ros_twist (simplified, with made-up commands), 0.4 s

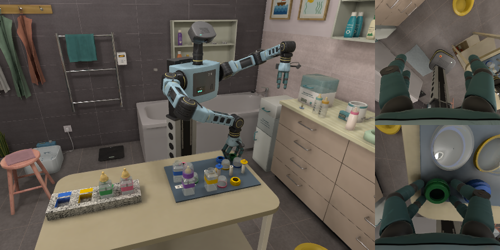R 425 -69 23, 0 0 -100, -31 -95 0, 49, tips 18 -32 131, 19 32 131, -19 32 131, -19 -32 131. L 428 366 369, 0 0 -100, 52 -86 0, 112, tips 19 66 131, 19 -66 131, -19 -66 131, -19 66 131. Base. Camera 1119 -1019 757, -68 60 -42, 66 75 0

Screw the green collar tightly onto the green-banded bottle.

right_twist: {linear: {x: 0.000, y: 0.000, z: 0.000}, angular: {x: 0.00, y: 0.00, z: 0.00}}
right_gripper: {position: 0.026}
right_thumb: {thumb_x: 0.000, thumb_y: 0.017, thumb_z: 0.000}
right_index: {index_x: 0.000, index_y: -0.013, index_z: 0.000}
right_middle: {middle_x: 0.000, middle_y: -0.018, middle_z: 0.000}
right_ring: {ring_x: 0.000, ring_y: 0.016, ring_z: 0.000}
left_twist: {linear: {x: 0.000, y: 0.000, z: 0.000}, angular: {x: 0.00, y: 0.00, z: 0.00}}
left_gripper: {position: 0.112}
left_thumb: {thumb_x: 0.000, thumb_y: 0.000, thumb_z: 0.000}
left_index: {index_x: 0.000, index_y: 0.000, index_z: 0.000}
left_middle: {middle_x: 0.000, middle_y: 0.000, middle_z: 0.000}
left_ring: {ring_x: 0.000, ring_y: 0.000, ring_z: 0.000}
cmd_vel: {linear: {x: 0.000, y: 0.000}, angular: {z: 0.000}}
